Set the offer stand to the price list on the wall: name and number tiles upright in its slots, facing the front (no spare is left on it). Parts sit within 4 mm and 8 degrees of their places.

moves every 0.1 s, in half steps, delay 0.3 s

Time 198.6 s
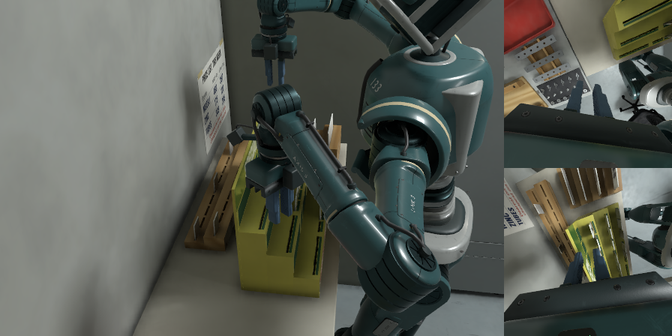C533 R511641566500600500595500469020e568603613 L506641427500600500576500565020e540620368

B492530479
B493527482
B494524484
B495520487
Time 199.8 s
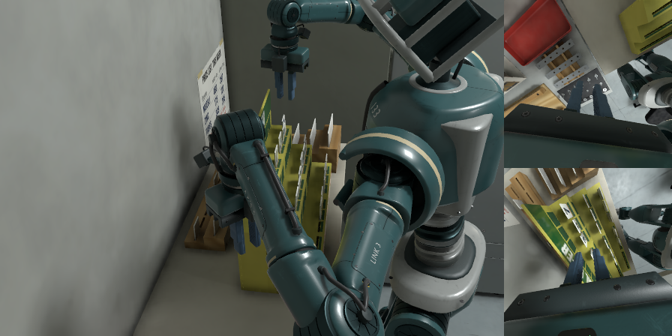C533 R516641549500600500591500458020e578603590 L494641411500600500583500555020e521620350

R510518522500546500500
R513526532500560500500
R518534541500566500500
R522540546499570498500e540514516
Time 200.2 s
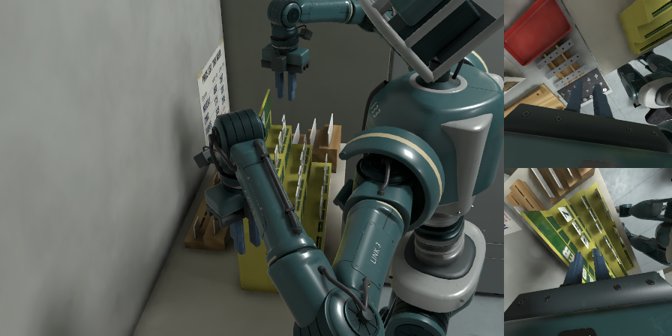C533 R517643550500600500583500445020e580604592 L494641411500600500583500555020e521620350

R523542550500572500500e544512514
R521542552500572500500
R523544552500572500500
R523546552502572499500
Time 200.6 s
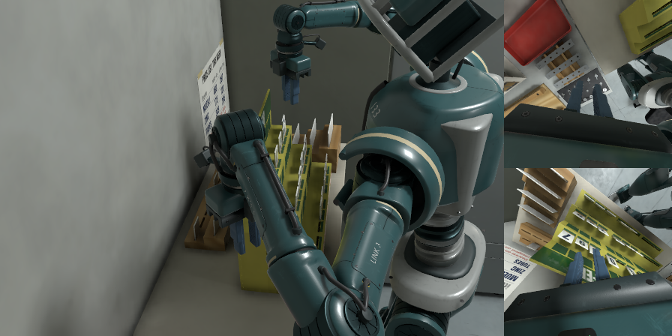C533 R521651560500600500545500410020e589608595 L494641411500600500583500555020e521620350

R524546554501570498500
R522544554500570500500
R522544554500572500500e541512505
R524546554500572500500
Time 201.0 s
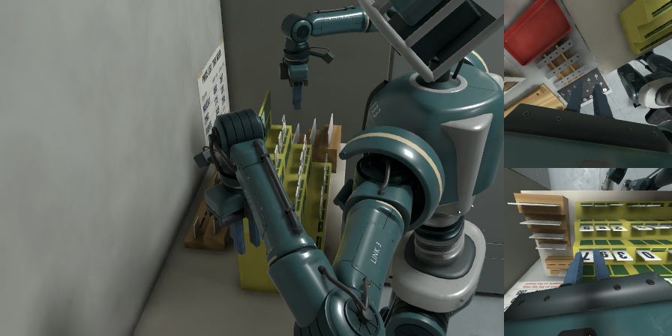C533 R526661572500600500491500400020e598613598 L494641411500600500583500555020e521620350

R524546555500572500500
R524546554500570500500
R524546554500572500500
R521546552501572498500
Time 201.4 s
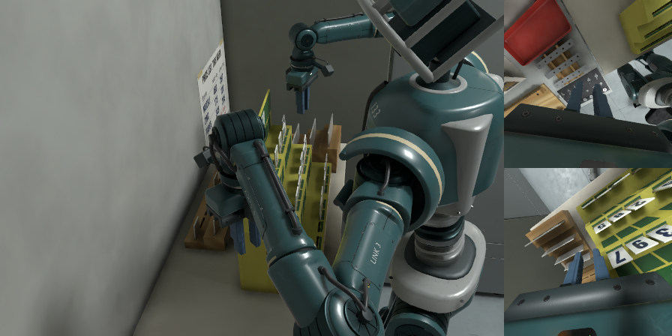C533 R531671584500600500440500420020e607616598 L494641411500600500583500555020e521621350

R521546550501570498500
R520548548500570500500
R518548541501570502500e514510498
R516548535502564499500e508506500
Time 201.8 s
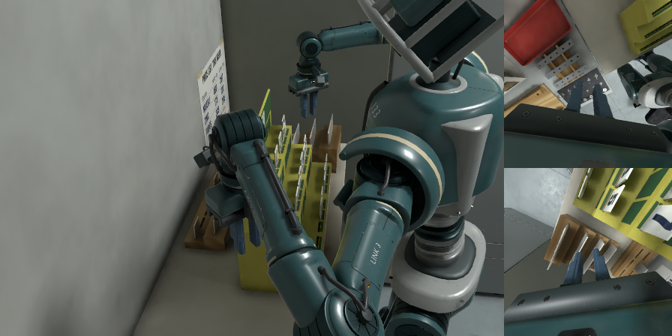C533 R536681596501600500407500463020e612620599 L494641411500600500583500555020e521621350

R509542524502548499500
R503534512500528500500
R503522503500514500500
R501510502500506500500
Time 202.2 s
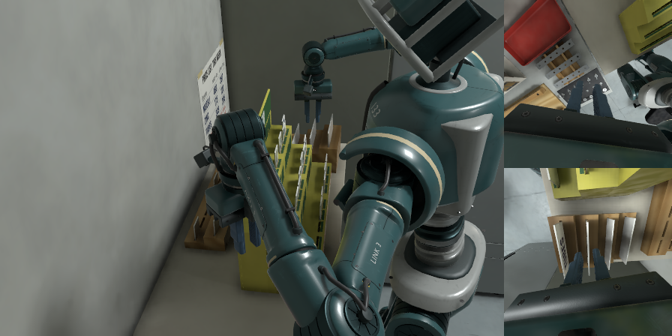C533 R540692604500600500401500513020e614623598 L494641411500600500583500555020e521620350

R501504502500502500500
hold
hold
hold
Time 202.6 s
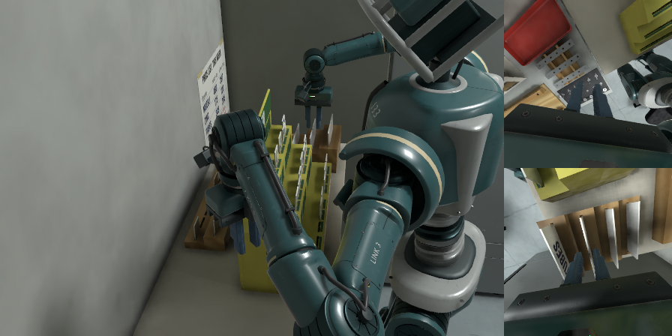C533 R540696605500600500403500523020e613624598 L494641411500600500583500555020e521620350

R501512502502500501500
R501522502
R501524502
R500520500500498500500
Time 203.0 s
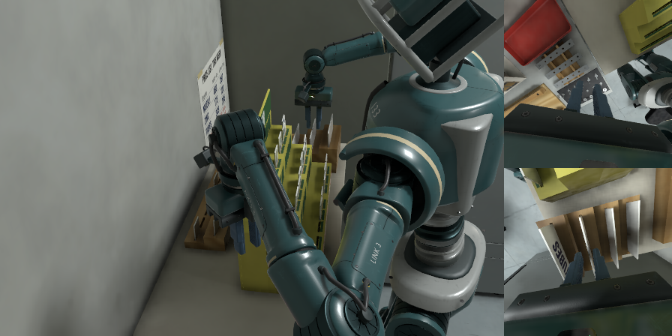C533 R540697606500600501403500523020e613624598 L494641411500600500583500555020e521620350

R500512500
R500506500500500500480
hold
hold
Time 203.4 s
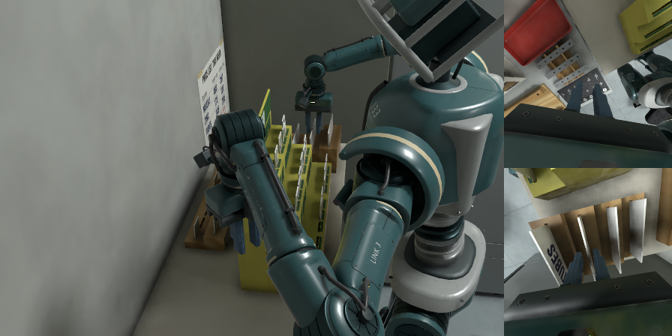C533 R540701606500600501402500522020e613625598 L494641411500600500583500555020e521620350

hold
hold
hold
hold
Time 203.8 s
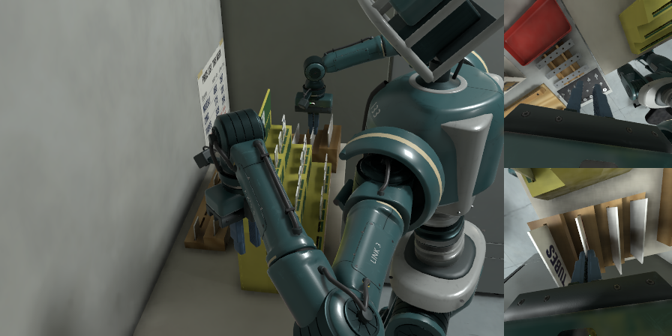C533 R540702606500600501403500522002e613625598 L494641411500600500583500555020e521620350

hold
R500496500
R500482500
R499464498500496500500
R501446483500482500500
R504434463500466500500
R508430440500448500500
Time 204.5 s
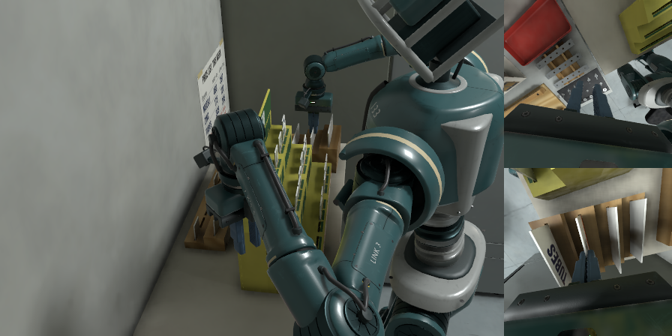C533 R540699606500600501402500522002e614624598 L494641411500600500583500555020e521620350

R512432419499434498500e515476496
R513436407499430498500
R513440401498430499500
R514446396498428499500
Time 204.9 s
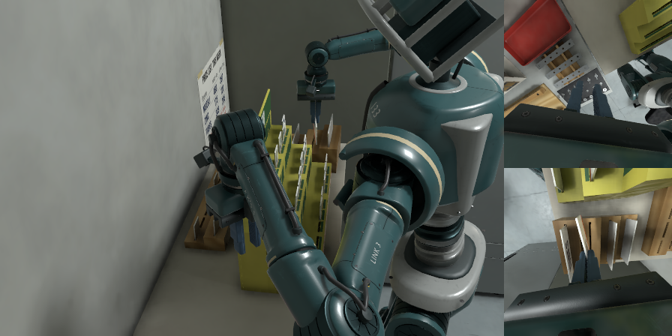C533 R542685596499600501400499491002e618620598 L494641411500600500583500555020e521620350

R513452394498428499500
R511460393499428498500
R509472395499430498500
R506486398498430499500e444476500
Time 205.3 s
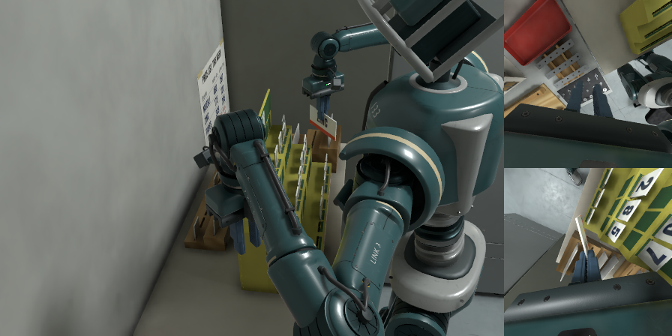C533 R545672574499600501420500441002e616617598 L494641411500600500583500555020e521620350

R502494399496428499500
R500504400498430501500
R496512399498430501500
R491518396498428501500
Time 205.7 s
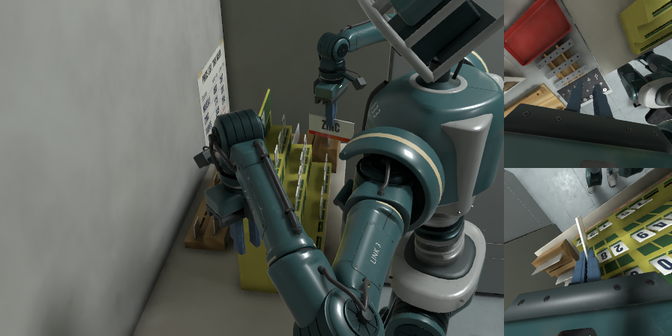C533 R547666551500600501462501407002e603612598 L494641411500600500583500555020e521620350

R484524394496430501500
R476532388496430501500
R469538384496430501500e365512429
R462544384496430501500e374520416
